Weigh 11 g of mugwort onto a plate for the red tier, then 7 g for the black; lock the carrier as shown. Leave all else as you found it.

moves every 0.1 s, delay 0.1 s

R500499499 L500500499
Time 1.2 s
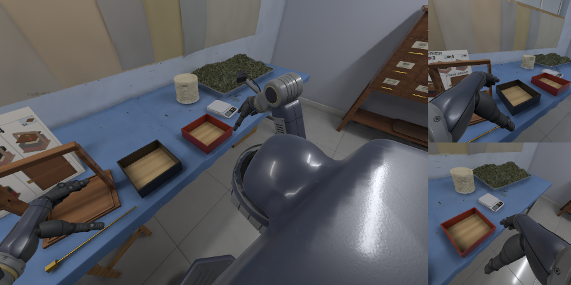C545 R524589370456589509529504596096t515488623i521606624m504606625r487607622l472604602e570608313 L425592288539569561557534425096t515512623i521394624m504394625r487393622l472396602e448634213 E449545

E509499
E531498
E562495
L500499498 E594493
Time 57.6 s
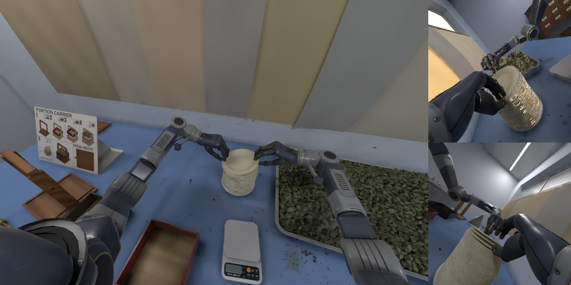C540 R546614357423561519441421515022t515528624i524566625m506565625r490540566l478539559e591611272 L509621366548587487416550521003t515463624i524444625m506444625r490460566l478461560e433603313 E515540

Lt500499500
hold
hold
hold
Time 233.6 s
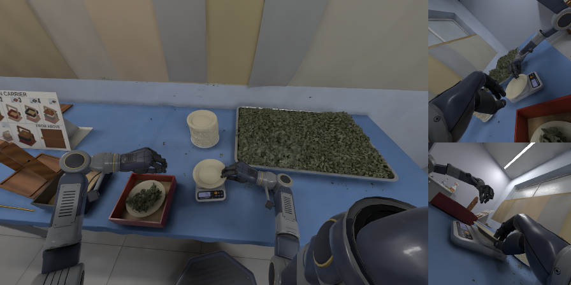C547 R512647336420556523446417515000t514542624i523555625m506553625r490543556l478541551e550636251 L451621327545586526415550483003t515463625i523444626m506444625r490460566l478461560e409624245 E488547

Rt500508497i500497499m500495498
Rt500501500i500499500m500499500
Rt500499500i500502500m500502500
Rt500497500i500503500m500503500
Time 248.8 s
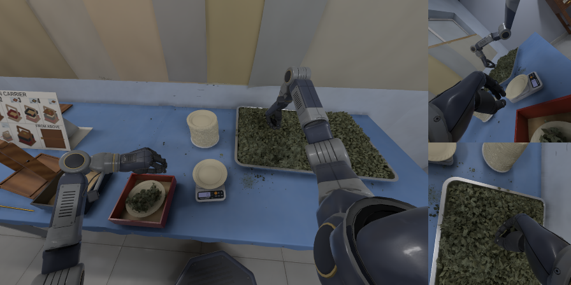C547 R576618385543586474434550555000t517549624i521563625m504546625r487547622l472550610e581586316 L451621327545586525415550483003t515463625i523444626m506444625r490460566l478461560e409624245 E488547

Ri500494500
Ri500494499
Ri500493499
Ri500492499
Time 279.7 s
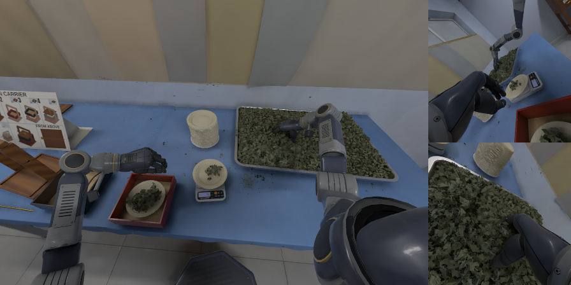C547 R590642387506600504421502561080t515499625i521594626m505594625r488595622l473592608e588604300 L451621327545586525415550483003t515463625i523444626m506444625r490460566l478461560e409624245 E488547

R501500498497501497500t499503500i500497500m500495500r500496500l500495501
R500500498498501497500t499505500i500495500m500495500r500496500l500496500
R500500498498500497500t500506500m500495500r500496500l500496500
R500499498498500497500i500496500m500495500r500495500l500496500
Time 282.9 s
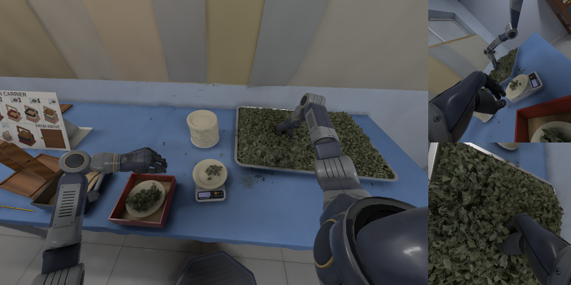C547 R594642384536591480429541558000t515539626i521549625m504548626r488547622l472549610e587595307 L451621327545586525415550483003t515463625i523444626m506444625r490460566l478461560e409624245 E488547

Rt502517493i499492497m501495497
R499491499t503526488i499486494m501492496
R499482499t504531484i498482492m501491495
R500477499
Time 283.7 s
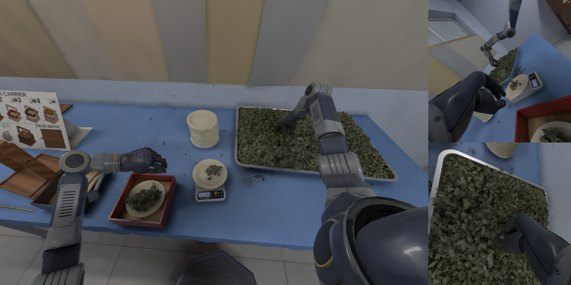C547 R594630384536591480429541558000t513553621i520547624m503546625r488547622l472549610e589592308 L451621327545586525415550483003t515463625i523444626m506444625r490460566l478461560e409624245 E488547

R495481498
R490485495
R485489493
R479494491
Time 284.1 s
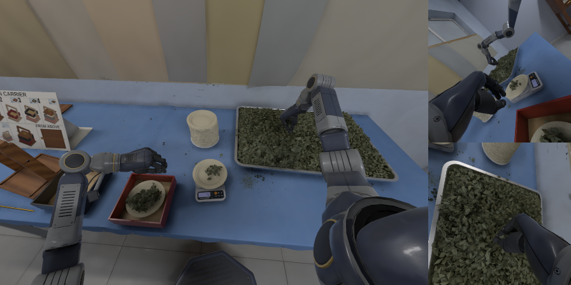C547 R590622383536591480429541558000t513553621i520547624m503546625r488547622l472549610e589589309 L451621327545586525415550483003t515463625i523444626m506444625r490460566l478461560e409624245 E488547

R475498489
R474499489
R474499489
R474499489e496507499
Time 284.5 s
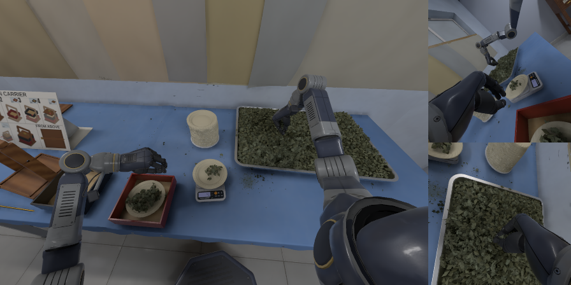C547 R580621379537591480429541558000t513553621i520547624m503546625r488547622l472549610e587594308 L451621327545586525415550483003t515463625i523444626m506444625r490460566l478461560e409624245 E488547

R474499489
R474499489i499485493
R475499490
R484499493t506518490
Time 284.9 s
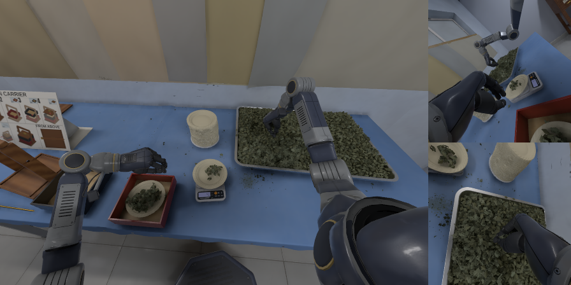C547 R568621375537591480429541558000t512554620i521547625m503546625r488547622l472549610e585598307 L451621327545586525415550483003t515463625i523444626m506444625r490460566l478461560e409624245 E488547

hold
hold
hold
R500499499
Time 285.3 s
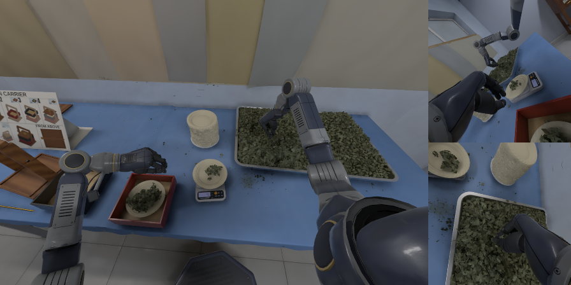C547 R566621373537591480429541558000t513554620i521547625m503546625r488547622l472549610e584600306 L451621327545586525415550483003t515463625i523444626m506444625r490460566l478461560e409624245 E488547

hold
hold
hold
hold
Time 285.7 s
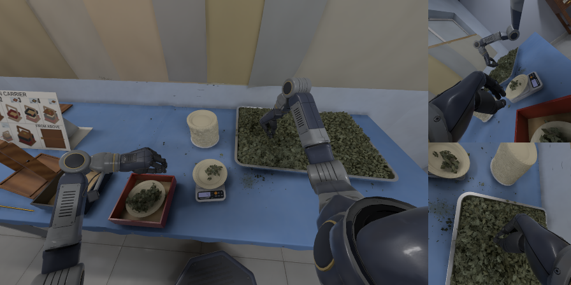C547 R566621373536591480429541558000t513554620i521547625m503546625r488547622l472549610e584600306 L451621327545586526415550483003t515463625i523444626m506444625r490460566l478461560e409624245 E488547

hold
hold
hold
hold
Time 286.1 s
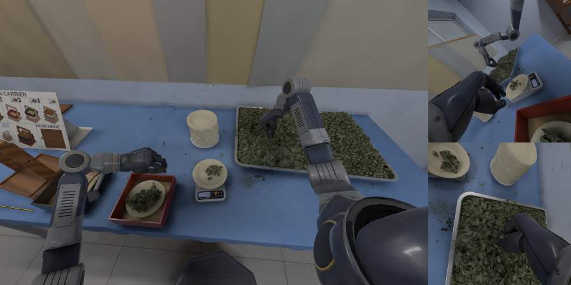C547 R566621373536591480429541558000t513554620i521547625m503546625r488547622l472549610e584600306 L451621327545586525415550483003t515463625i523444626m506444625r490460566l478461560e409624245 E488547

hold
hold
hold
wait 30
R498500498
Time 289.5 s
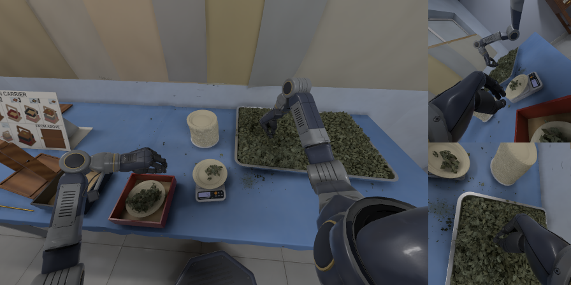C547 R566621373536591480429541558000t513554620i521547625m503546625r488547622l472549610e584600306 L451621327545586525415550483003t515463625i523444626m506444625r490460566l478461560e409624245 E488547

R487502494
R475505490
R470506488
R470506487
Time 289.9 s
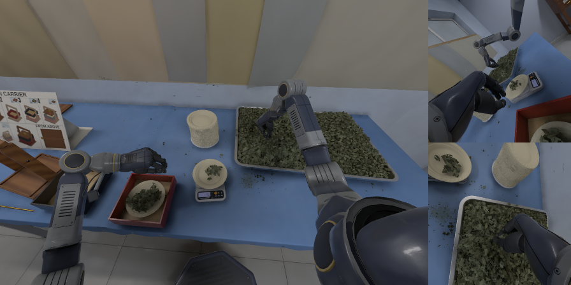C547 R560622371536591480429541558000t513554620i521547625m503546625r488547622l472549610e582602306 L451621327545586525415550483003t515463625i523444626m506444625r490460566l478461560e409624245 E488547

R470506487
R471507488
R471507488
R470506488e491505500
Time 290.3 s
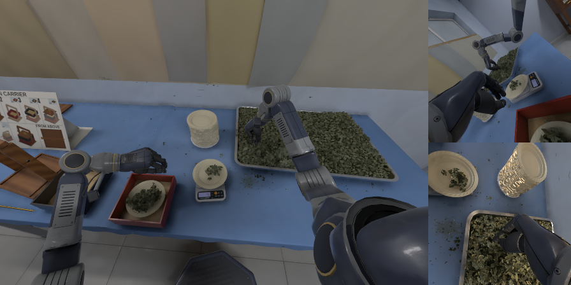C547 R547625366537591480429541558000t513554620i521547625m503546625r488547622l472549610e577607305 L451621327545586525415550483003t515463625i523444626m506444625r490460566l478461560e409624245 E488547

R470506487
R471506486
R471505485
R471506484
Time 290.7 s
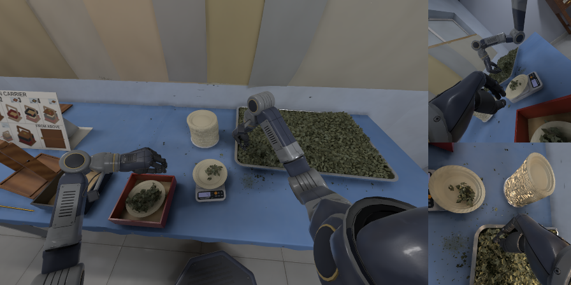C547 R534628361537591480430541558000t513554620i521547625m503546625r488547622l472549610e573610304 L451621327545586525415550483003t515463625i523444626m506444625r490460566l478461560e409624245 E488547

R472506483
R472505481
R472504481
R472505481
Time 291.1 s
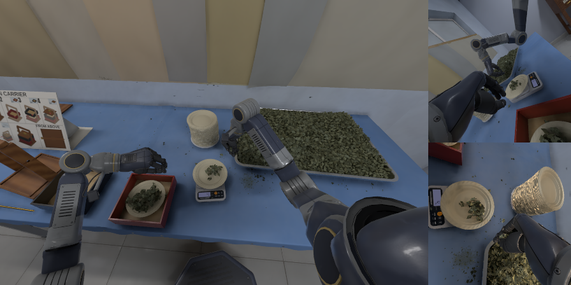C547 R521631353537591480429541558000t513554620i521547625m503546625r488547622l472549610e567613303 L451621327545586525415550483003t515463625i523444626m506444625r490460566l478461560e409624245 E488547

R471505481
R471505481
R472505481
R473505482e488501501
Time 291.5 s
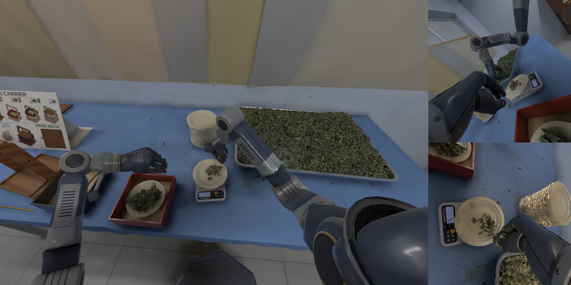C547 R508634345537591480430541558000t513554620i521547625m503546625r488547622l472549610e561615303 L451621327545586525415550483003t515463625i523444626m506444625r490460566l478461560e409624245 E488547

R473506482e489501502
R475506483500500501500e488502500
R481506487501500503500
R488507491503500504500
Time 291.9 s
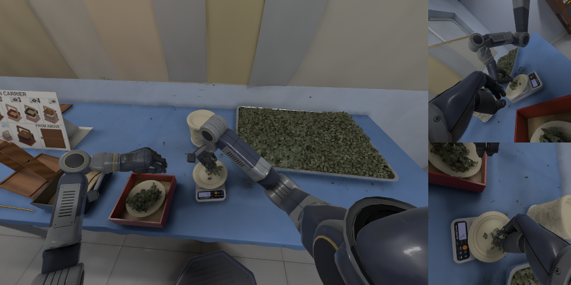C547 R496636338537591480429541558000t513554620i521547625m503546625r488547622l472549610e555616303 L451621327545586525415550483003t515463625i523444626m506444625r490460566l478461560e409624245 E488547

R496509494504500505500
R500510497505499506500
R502510499506499507500
R502509498505500507500
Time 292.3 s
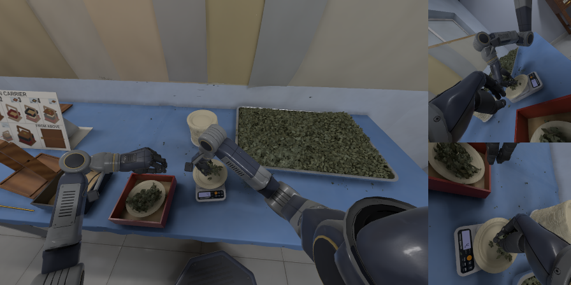C547 R492640335530594486426532559000t513554620i521547625m503546625r488547622l472549610e556621297 L451621327545586526415550483003t515463625i523444626m506444625r490460566l478461560e409624245 E488547

R501505498503500504500
hold
hold
hold
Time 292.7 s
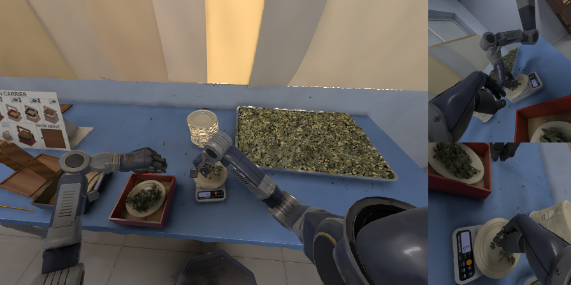C547 R492643335524597490424524561000t513554620i521547625m503546625r488547622l472549610e559624292 L451621327545586526415550483003t515463625i523444626m506444625r490460566l478461560e409624245 E488547

hold
hold
R502500499
hold
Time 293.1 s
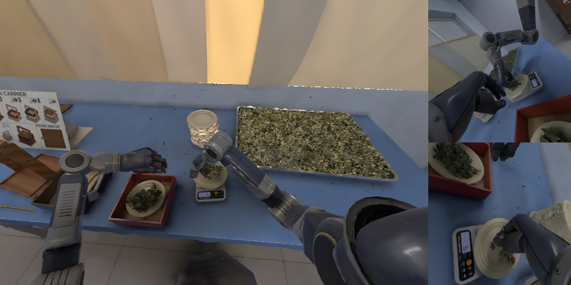C547 R492643335524597490424525561000t513554620i521547625m503546625r488547622l472549610e559624292 L451621327545586526415550483003t515463625i523444626m506444625r490460566l478461560e409624245 E488547

hold
hold
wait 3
Rt506517490i498485493
Rt504507496i499494497m501500498r499505500l499504500
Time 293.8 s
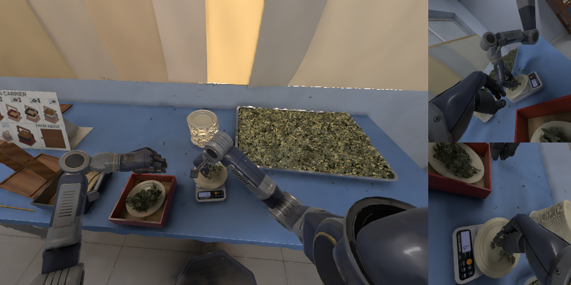C547 R492643335524597490424525561000t513554620i521547625m503546625r488547622l472549610e559624291 L451621327545586526415550483003t515463625i523444626m506444625r490460566l478461560e409624245 E488547

Rt503488502i500507500m500511501r500509500l499511500
Rt502477504i500516501m500514500r500513500l500518501
Rt502478505i501516501m500515501r501509500l501513500
Rt501475507r500508500l501506499
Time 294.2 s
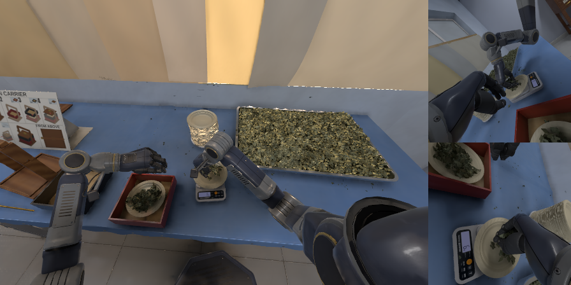C547 R492643335524597490424525561000t514554618i521548623m503550623r488556622l471560610e559624291 L451621327545586526415550483003t515463625i523444626m506444625r490460566l478461560e409624245 E488547

Ri501515504m500511503r500506500l501502499
hold
Rm500511503r500502500
hold
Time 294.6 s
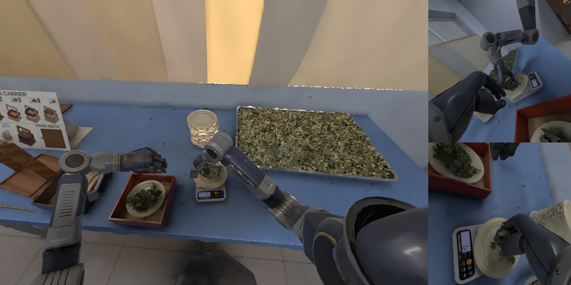C547 R492643335524597490424525561000t514554617i522550621m503554622r488565622l473567609e559624291 L451621327545586526415550483003t515463625i523444626m506444625r490460566l478461560e409624245 E488547

Rm500509503
Ri499505501m501502501
hold
hold
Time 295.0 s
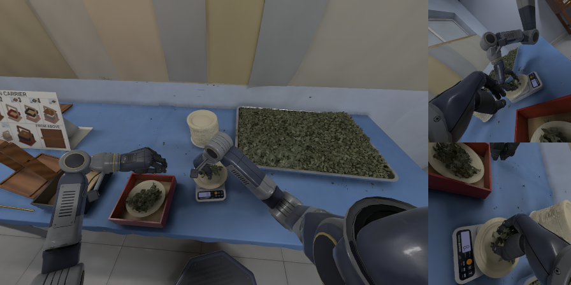C547 R492643335524597490424525561019t514530625i522564626m504564625r488565622l473567609e559624291 L451621327545586526415550483003t515463625i523444626m506444625r490460566l478461560e409624245 E488547

hold
hold
hold
hold
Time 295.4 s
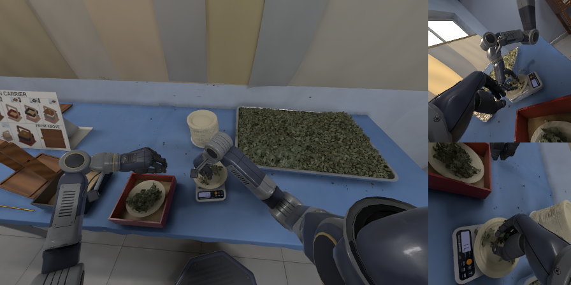C547 R492643335524597490424525561020t515529625i521564626m504564625r488565622l473567609e559624291 L451621327545586526415550483003t515463625i523444626m506444625r490460566l478461560e409624245 E488547

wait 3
Rl500499500
R500498499t500492500i500508500m500508500r500508500l500508500
R500497499t500487500i500513500m500513500r500513500l500512500
R501497500r500510500l500512500
R501498500r500506500l500506500
R501498499
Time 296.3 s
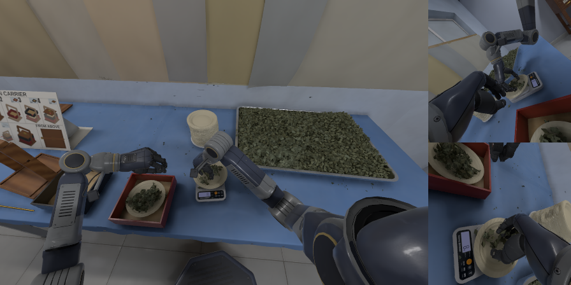C547 R492642335524597490424525561042t514519625i521576626m504575625r488576622l473578609e559624292 L451621327545586526415550483003t515463625i523444626m506444625r490460566l478461560e409624245 E488547

R500497499
R500497500
R501497500
R501496499
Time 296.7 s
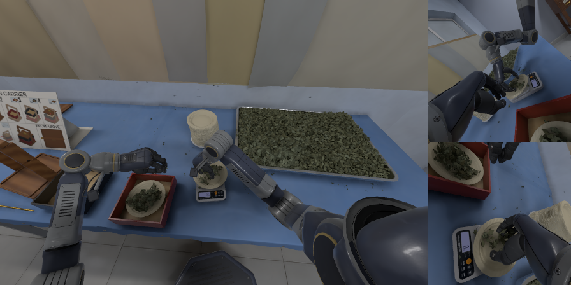C547 R492642335524597490424525561046t514516625i521577626m504577625r488578622l473580609e559624292 L451621327545586526415550483003t515463625i523444626m506444625r490460566l478461560e409624245 E488547

R501494499
R501493499
R500493499
R500492499
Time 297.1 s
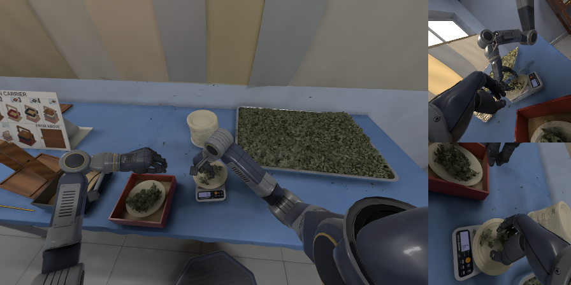C547 R492639335524597490424525561046t514516625i521577626m504577625r488578622l473580609e558623294 L451621327545586526415550483003t515463625i523444626m506444625r490460566l478461560e409624245 E488547

R501492499
R501495499
hold
hold
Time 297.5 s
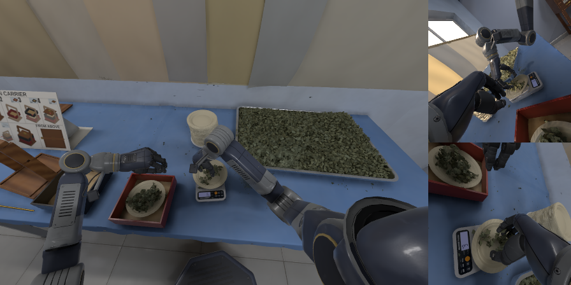C547 R492637335524597490424525561046t514516625i521577626m504577625r488578622l473580609e558622295 L451621327545586526415550483003t515463625i523444626m506444625r490460566l478461560e409624245 E488547

hold
hold
hold
hold
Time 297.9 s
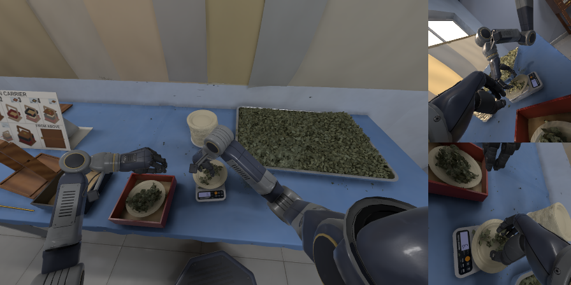C547 R492637335524597490424525561046t514516625i521577626m504577625r488578622l473580609e558622295 L451621327545586526415550483003t515463625i523444626m506444625r490460566l478461560e409624245 E488547

hold
hold
hold
R506500500502500503500t501496500i500504500m500504500r500504500l500504500
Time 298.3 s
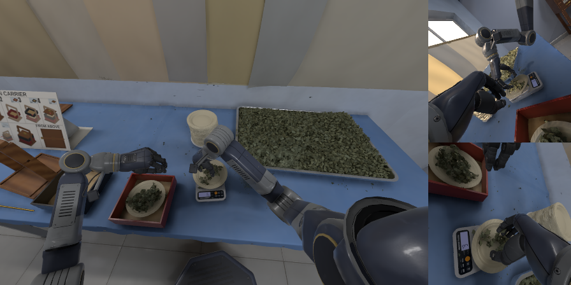C547 R492637335524597490424525561046t514516625i521577626m504577625r488578622l473580609e558622295 L451621327545586526415550483003t515463625i523444626m506444625r490460566l478461560e409624245 E488547

R511501500504499505500
R512501500505499506500
R510500499505499507500
R508500499506499508500
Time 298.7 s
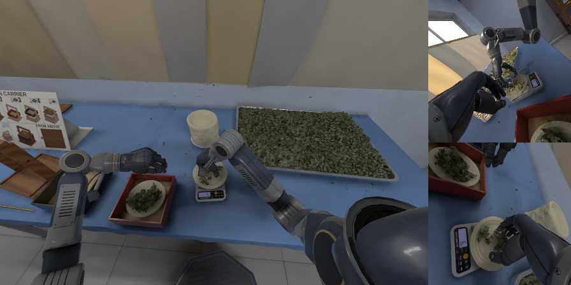C547 R496637336516599496422515561053t515513625i521581626m504581625r488582622l473584609e561625289 L451621327545586526415550483003t515463625i523444626m506444625r490460566l478461560e409624245 E488547

R505500499507499509500
R503500498508499510500
R502501497508499510500
R502501497508500510500
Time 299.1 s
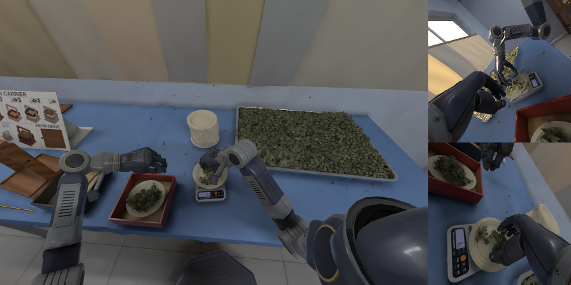C547 R497637336502600507420497560053t515513625i521581626m504581625r488582622l473584609e562631275 L451621327545586525415550483003t515463625i523444626m506444625r490460566l478461560e409624245 E488547

R502501498508500510500
R502501498508499510500
R502501498508499509500
R502500499505500506500
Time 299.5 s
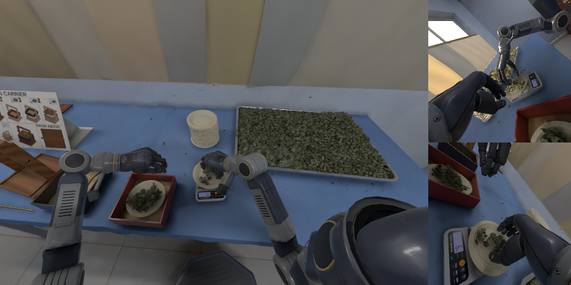C547 R497638336486597519422477558053t515513625i521581626m504581625r488582622l473584609e557635258 L451621327545586525415550483003t515463625i523444626m506444625r490460566l478461560e409624245 E488547

hold
hold
hold
hold
